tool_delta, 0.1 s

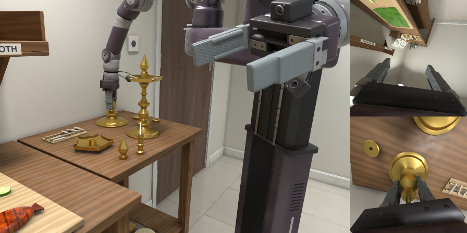R -276 318 1235, -2 100 1, -9 1 -100, 43. L 60 26 319, -86 31 -41, 47 13 -88, 94. Base. Camera 403, 1 28 96, 100 -5 0

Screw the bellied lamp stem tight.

R501501500499501491512 L500500500500500500500 B500500500
